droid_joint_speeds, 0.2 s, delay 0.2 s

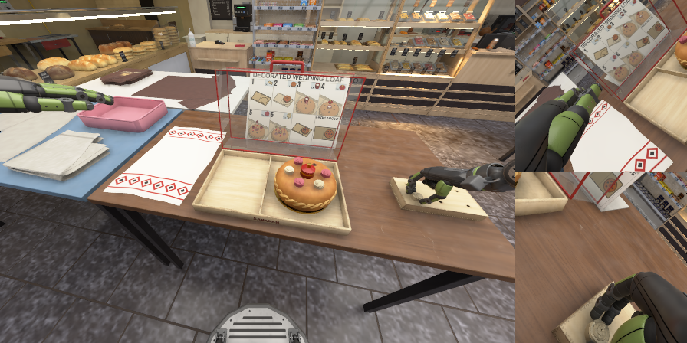R joints 54 94 -60 97 98 -48 -10, 432 -501 49, 0 1 -100, 98 20 0, 25, tips 16 28 124, 24 67 125, 6 69 125, -10 40 63, -21 39 57. L joints 83 88 -36 116 109 -84 6, 358 338 304, 16 -9 -98, -86 48 -18, 29, tips 55 -104 74, 27 -144 96, 4 -153 102, -18 -145 97, -40 -125 83. Torso joints 345. Base. Camera 102 -1 478, 71 0 -70, 0 -100 0

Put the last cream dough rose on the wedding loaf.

[0.17, -0.06, 0.28, -0.04, 0.00, -0.45, 0.03, 0.91, 0.001, -0.005, -0.001, -0.004, 0.005, -0.003, 0.000, -0.004, -0.007, 0.000, 0.005, -0.004, 0.000, 0.000, 0.000, 0.00, 0.00, 0.00, 0.00, 0.00, 0.00, 0.00, 0.70, 0.000, 0.000, 0.000, 0.000, 0.000, 0.000, 0.000, 0.000, 0.000, 0.000, 0.000, 0.000, 0.000, 0.000, 0.000, 0.000, 0.000, 0.000, 0.00]
